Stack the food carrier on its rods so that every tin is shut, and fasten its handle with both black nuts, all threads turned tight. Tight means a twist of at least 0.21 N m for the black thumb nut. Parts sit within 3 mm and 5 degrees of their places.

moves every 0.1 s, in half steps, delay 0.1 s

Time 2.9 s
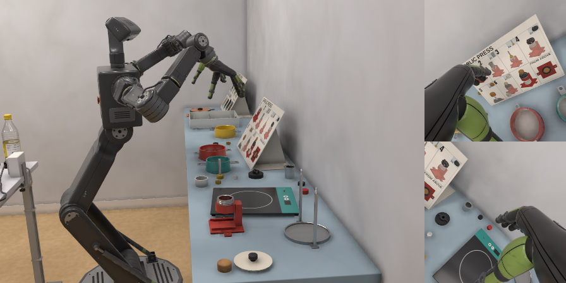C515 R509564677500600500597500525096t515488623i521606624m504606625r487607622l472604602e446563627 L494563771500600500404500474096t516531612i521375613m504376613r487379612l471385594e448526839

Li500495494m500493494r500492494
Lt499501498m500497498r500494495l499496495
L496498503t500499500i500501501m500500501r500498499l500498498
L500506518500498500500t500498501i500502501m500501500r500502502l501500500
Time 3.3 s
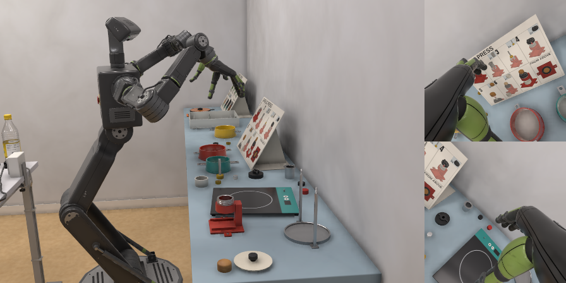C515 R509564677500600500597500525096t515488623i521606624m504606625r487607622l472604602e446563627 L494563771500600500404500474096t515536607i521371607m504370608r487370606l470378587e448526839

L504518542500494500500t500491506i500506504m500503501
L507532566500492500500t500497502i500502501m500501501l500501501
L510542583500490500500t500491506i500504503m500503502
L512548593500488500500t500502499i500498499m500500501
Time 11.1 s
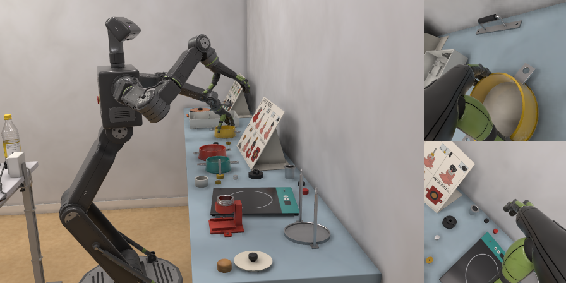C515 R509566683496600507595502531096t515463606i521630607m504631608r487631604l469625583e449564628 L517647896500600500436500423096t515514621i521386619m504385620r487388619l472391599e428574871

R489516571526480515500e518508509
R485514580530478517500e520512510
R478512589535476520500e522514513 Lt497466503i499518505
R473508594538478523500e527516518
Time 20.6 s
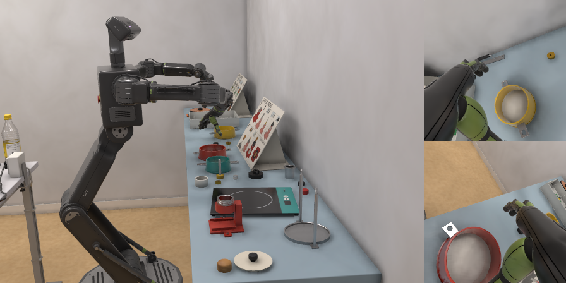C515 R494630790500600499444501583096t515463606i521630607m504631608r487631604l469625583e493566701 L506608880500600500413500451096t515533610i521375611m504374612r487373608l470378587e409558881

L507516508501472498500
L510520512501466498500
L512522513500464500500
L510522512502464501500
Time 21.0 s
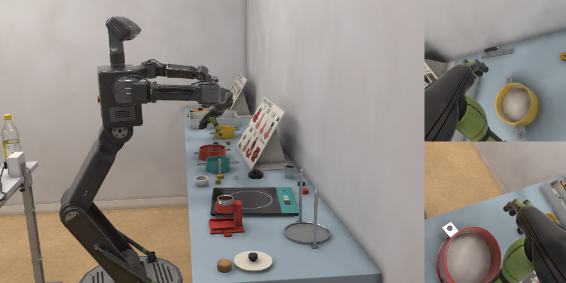C515 R494630790500600499444501583096t515463606i521630607m504631608r487631604l469625583e493566701 L508612882501600500424500435096t515533610i521375611m504374612r487373608l470378587e412559880

L509522513502462501500
L509522513500462500500
L509524513500464500500
L509524513503464499500
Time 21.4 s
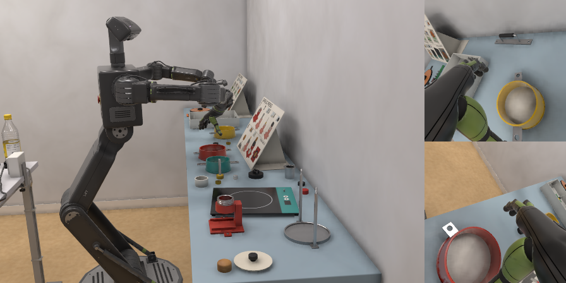C515 R494630790500600499444501583096t515463606i521630607m504631608r487631604l469625583e493566701 L511618886500600500445500416096t515533610i521375611m504374612r487373608l470378587e420561877

L512524513503464499500
L510524512500464500500
L510522512500464500500
L510522512500464500500
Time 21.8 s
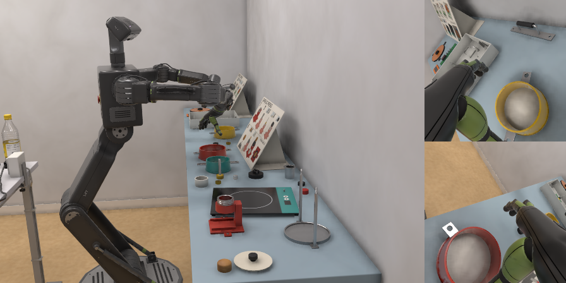C515 R494630790500600499444501583096t515463606i521630607m504631608r487631604l469625583e493566701 L514624890500600500473500404096t515533610i521375611m504374612r487373608l470378587e431564871

L508518511502468501500
L503512508502476501500
L501506503500488500500
hold
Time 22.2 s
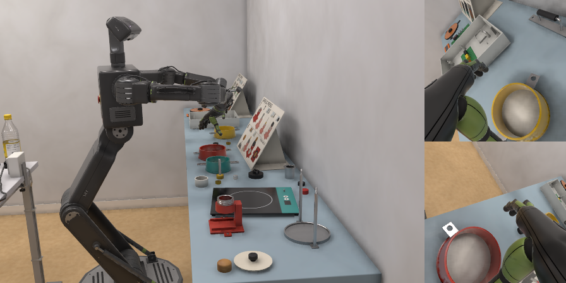C515 R494630790500600499444501583096t515463606i521630607m504631608r487631604l469625583e493566701 L515628892500600500493500400096t515533610i521375611m504374612r487373608l470378587e437567866

hold
hold
L501514498503500499500
L503534499
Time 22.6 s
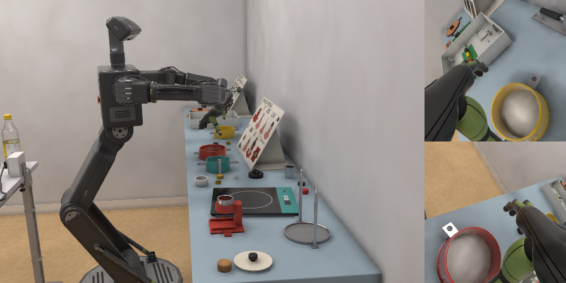C515 R494630790500600499444501583096t515463606i521630607m504631608r487631604l469625583e493566701 L516629893500600500495500400096t515533610i521375611m504374612r487373608l470378587e437567865

L503548499
L504550502
L500548500
L498540499
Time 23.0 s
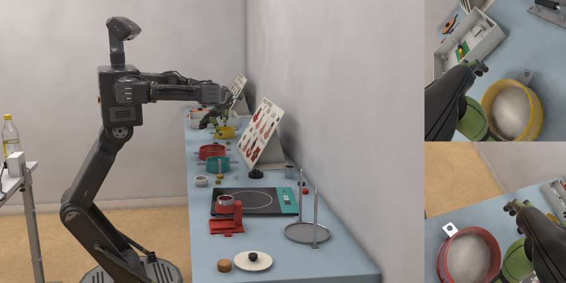C515 R494630790500600499444501583096t515463606i521630607m504631608r487631604l469625583e493566701 L517640893500600500495500400096t515533610i521375611m504374612r487373608l470378587e440572863

L497534496
L497528496t500497503i500504504m500505504r500505505l501504504
L496516498t500490507r500509508
L497504496t500492506i500505504m500505504r500505504l501504504
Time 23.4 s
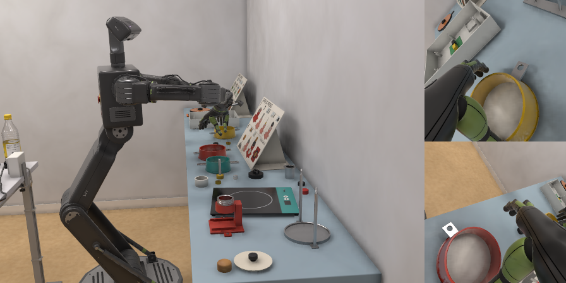C515 R494630790500600499444501583096t515463606i521630607m504631608r487631604l469625583e493566701 L517648893500600500495500400096t515529613i521377614m504377615r487378612l471381590e441577860

L497500496t500498501i500506504m500505504r500505503l501503503
Lm500505503l500503503
Lt500501499m500503502l500503503
Lt500502499i500502501m500501500r500505503l500506505
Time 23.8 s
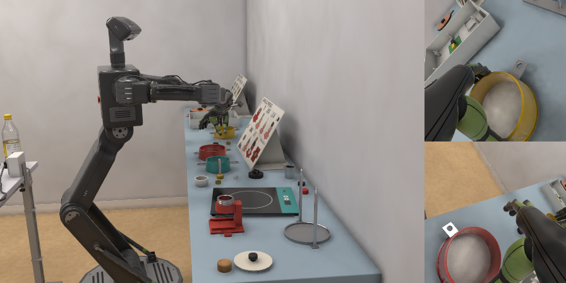C515 R494630790500600499444501583096t515463606i521630607m504631608r487631604l469625583e493566701 L517648893500600501495501400096t515526614i521382617m504382618r488382615l472384594e441577860

Lt500491505i500508503m500503501r500505503
Lt501479509i500514505m500507502
Lt502469510i500518506m500510502
Lt502472507i500517504
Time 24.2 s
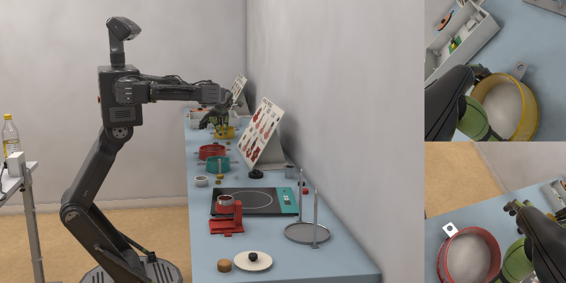C515 R494630790500600499444501583096t515463606i521630607m504631608r487631604l469625583e493566701 L517648893500600501495501400096t515518620i521387619m504386619r488387618l472390598e441577860

Lt502469506i499522507m500512504r500504503l500504503
Lt500470505i499523507m500513504
Lr500504502
Lt499470505i499524506r500507502l500502501
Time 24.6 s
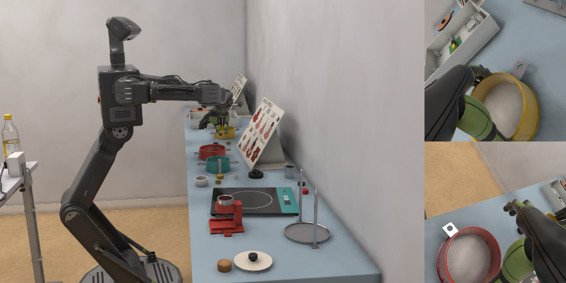C515 R494630790500600499444501583096t515463606i521630607m504631608r487631604l469625583e493566701 L517648893500600501495501400096t517516620i521388620m504387621r487389620l472393601e441577860

L497498496
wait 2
L497496496t498468505i499522505r501504501
hold
L499492497
L499488497
L498476499t497470504i499523506m501512502
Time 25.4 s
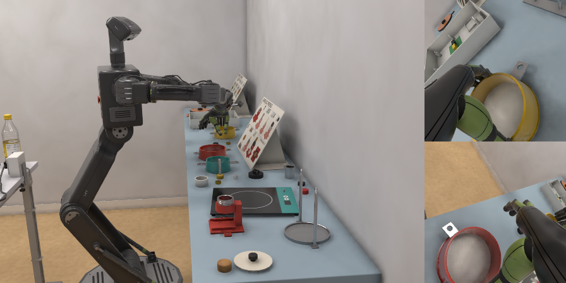C515 R494630790500600499444501583096t515463606i521630607m504631608r487631604l469625583e493566701 L517648893500600501495501400096t517517621i521388620m504387621r487390620l472395601e441577860

L496462498
L497446496
L496430494500502500500t495471504i499525506m501514502r501506502
L488416483500516500500
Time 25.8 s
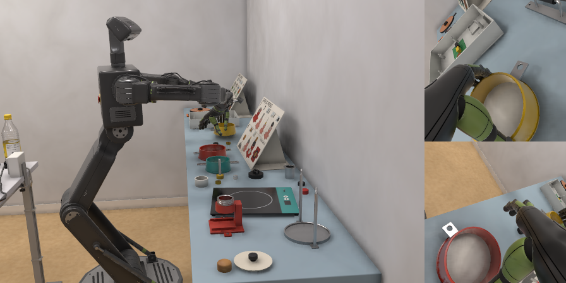C515 R494630790500600499444501583096t515463606i521630607m504631608r487631604l469625583e493566701 L517639893500600501495501400096t517516621i521387620m504386621r487390620l472395601e439571863

L479410470500534500500
L470410458500548500500t496472504r502507502
L465412449500556500500
L464414446499558502500
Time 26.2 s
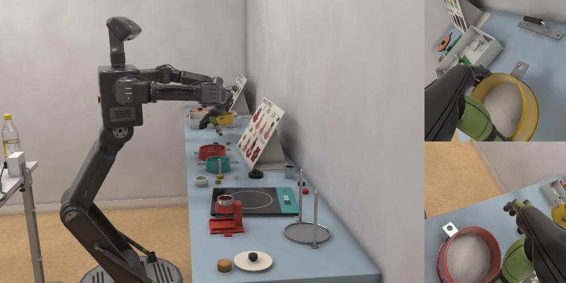C515 R494630790500600499444500583096t515463606i521630607m504631608r487631604l469625583e493566701 L513623888501600501473501404096t515516621i522387620m504386621r488389620l472395601e429563872

L464416446499560502500
L464416446499560502500
L464416446499560502500
L464416446499560502500
